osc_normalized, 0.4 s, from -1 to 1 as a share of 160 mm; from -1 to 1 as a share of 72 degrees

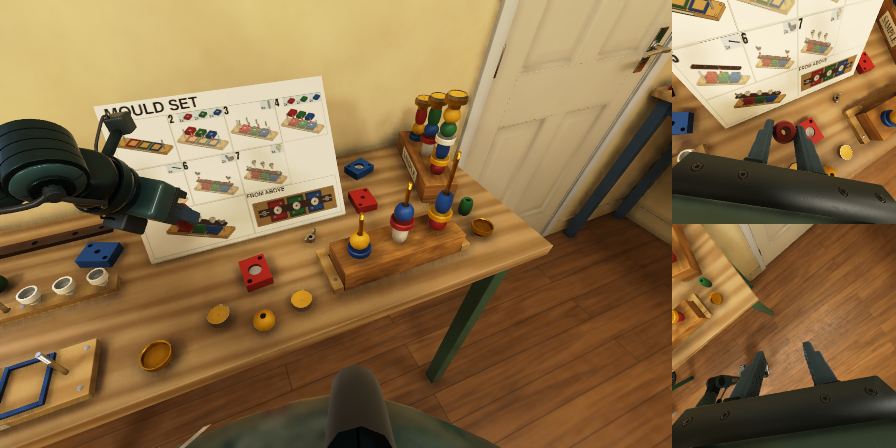R 423 -521 301, 25 0 -97, 0 -100 0, 51. L 463 269 165, 55 -13 -82, -22 -98 0, 29. Base. Camera 111 5 501, 71 4 -70, 5 -100 0

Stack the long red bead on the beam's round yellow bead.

[0.000, 0.000, 0.000, 0.000, 0.000, 0.000, 0.06, -0.016, -0.579, 0.090, -0.007, 0.002, -0.107, 0.57, 0.000, 0.000, 0.000]
